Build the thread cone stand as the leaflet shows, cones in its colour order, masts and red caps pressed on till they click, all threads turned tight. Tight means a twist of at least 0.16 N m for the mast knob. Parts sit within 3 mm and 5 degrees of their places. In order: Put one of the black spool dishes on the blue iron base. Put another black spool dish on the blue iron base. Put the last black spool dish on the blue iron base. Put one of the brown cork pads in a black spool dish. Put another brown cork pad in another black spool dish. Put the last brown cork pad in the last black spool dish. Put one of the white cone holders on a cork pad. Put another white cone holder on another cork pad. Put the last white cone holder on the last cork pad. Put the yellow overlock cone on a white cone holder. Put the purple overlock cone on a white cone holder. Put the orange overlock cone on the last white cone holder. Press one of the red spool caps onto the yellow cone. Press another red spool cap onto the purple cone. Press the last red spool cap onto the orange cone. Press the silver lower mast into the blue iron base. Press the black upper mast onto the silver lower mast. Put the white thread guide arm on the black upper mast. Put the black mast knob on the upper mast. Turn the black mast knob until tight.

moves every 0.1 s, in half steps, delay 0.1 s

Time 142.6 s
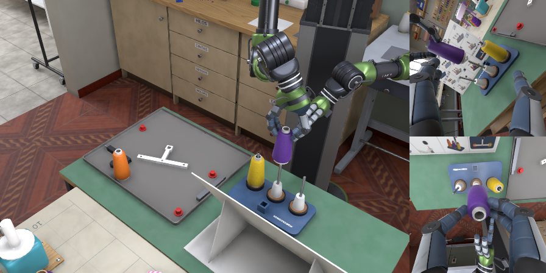C540 R554680469497600502420496560031t500476644i512525646m488524646e547669552 L569701501433528432486586549126t500575645i512426647m488426647e688668564

R502514502
hold
R500500502
hold
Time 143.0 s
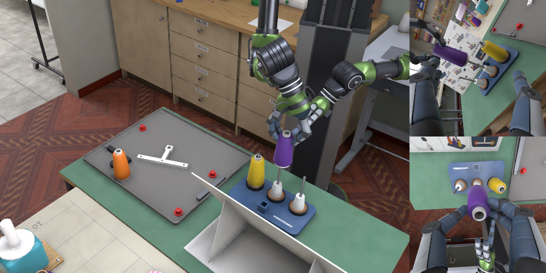C540 R554682469497600502420497560031t500476644i512525646m488524646e547670553 L569701501433529432486586549126t500575645i512426647m488426647e688668564

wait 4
R498498504
hold
hold
R500498502
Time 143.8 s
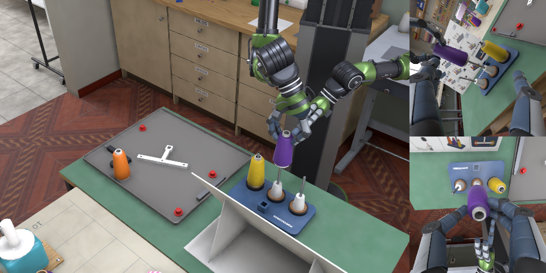C540 R554682469497600501420497560031t500476644i512525646m488524646e547670553 L569701501433529432486586549126t500575645i512426647m488426647e688668564

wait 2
R500500502
R498502502
R496508502
R496516502
R498526504
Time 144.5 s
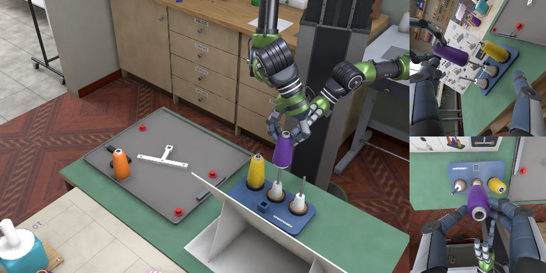C540 R553683469497600502420497560031t500476644i512525646m488524646e547670553 L569701501433529432486586549126t500575645i512426647m488426647e688668564

R500538504
R500552504
R500566502
R500574502
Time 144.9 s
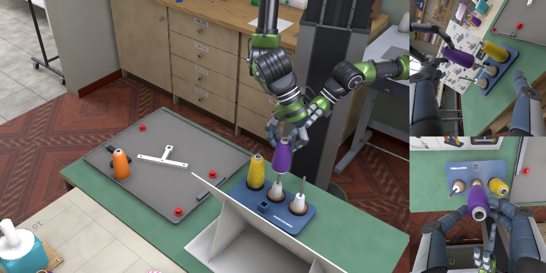C540 R554691469497600502420497560031t500476644i512525646m488524646e547671557 L569701501433529432486586549126t500575645i512426647m488426647e688668564

R500578502
R500580504
R500580502
R500576504
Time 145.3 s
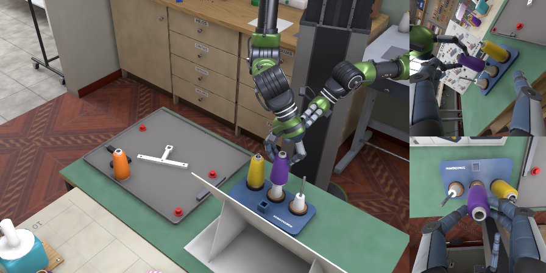C540 R554704469497600502420497560031t500476644i512525646m488524646e547672561 L569701501433529432486586549126t500575645i512426647m488426647e688668564

R500568502t500518495m500483495
R500550502
R500532502
R498516502
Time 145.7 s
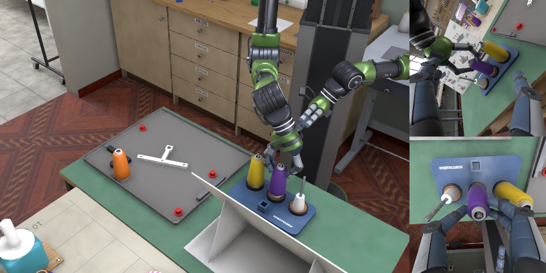C540 R554714469497600502420497560032t500475645i512524646m488524646e547673564 L569701501433529432486586549126t500575645i512426647m488426647e688668564

hold
hold
hold
R500498502500498500500t500514495i500488496m500488496
R500498502500496500500t500505499i500496499m500496499
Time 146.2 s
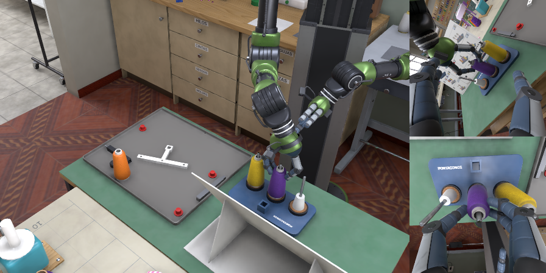C540 R553714469497600501420497560032t500475645i512524646m488524646e547673564 L569701501433528432486586549126t500575645i512426647m488426647e688668564

R500496502t500499500i500501500m500501500
R500494502t500498500i500502500m500502500
R500482502500498500500t500497500i500503500m500503500
R500464502t500496500i500504500m500504500
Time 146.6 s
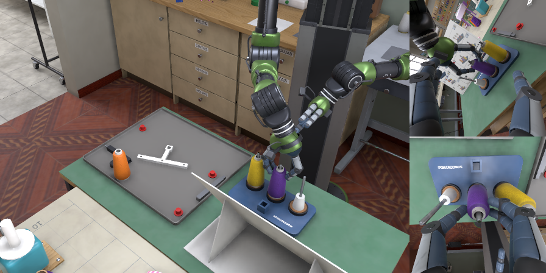C540 R553714469497600501419497559037t500472645i512527646m488526646e547673564 L569701501433529432486586549126t500575645i512426647m488426647e688668564

R500438502t500492500i500508500m500509500
R494418503500502500500
R475418507500510500500
R445432512502520500500
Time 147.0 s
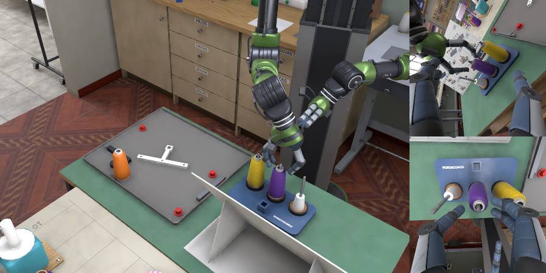C540 R552702470497600501420497559051t500465645i512534646m488534646e547672561 L569701501433528432486586549126t500575645i512426647m488426647e688668564

R405462519502532500500
R372486524500544500500
R350504529500552500500
R343510532500556500500
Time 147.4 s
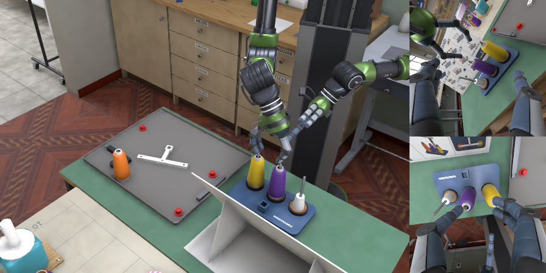C540 R534698473498600502434497575053t500465645i512534646m488535646e543673563 L569701501432529432486586549126t500575645i512426647m488426647e688668564

R341514532500558500500
R343514532500560502500
R343514532500562502500
R342514530500562502500
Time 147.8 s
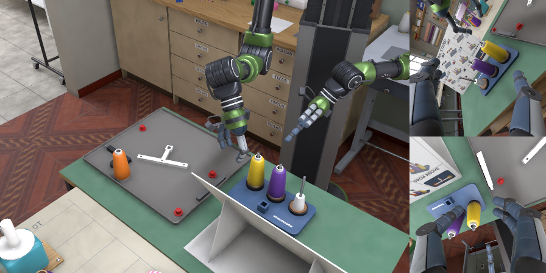C540 R508700478500600503463497593053t500465645i512534646m488535646e539673566 L569701501433529432486586549126t500575645i512426647m488426647e688668564

R340514530500562502500
R340514530500562502500
R341512532500562502500
R341512532500562502500
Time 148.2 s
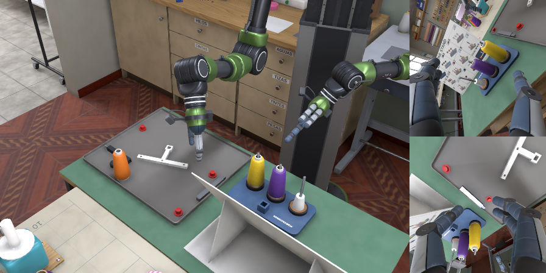C540 R482703483501600503497497600053t500465645i512534646m488535646e532672564 L569701501433529432486586549126t500575645i512426647m488426647e688668564

R340512530500562502500
R340512530500560502500
R340512530500560502500
R342512530500558504500
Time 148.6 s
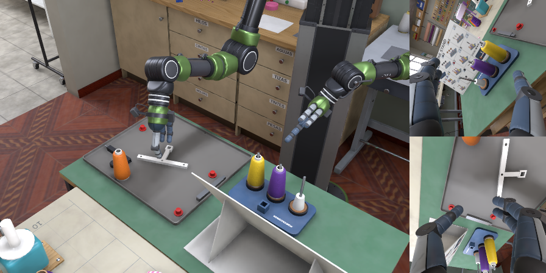C540 R456705488502600503531497595053t500465645i512534646m488535646e522668561 L569701501433529432486586549126t500575645i512426647m488426647e688668564

R352516529500554504500
R368518525500546504500
R402520519500534502500
R437518511500522502500
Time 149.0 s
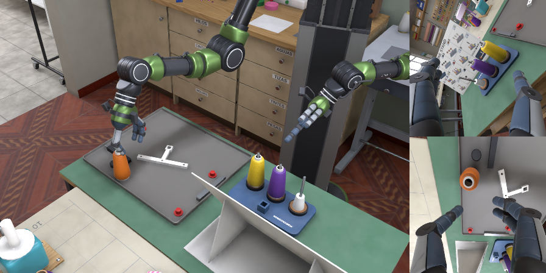C540 R435708492503600503554496584053t500465645i512534646m488535646e511663558 L568701501433529432486586549126t500575645i512426647m488426647e688668564

hold
R492504501
hold
hold
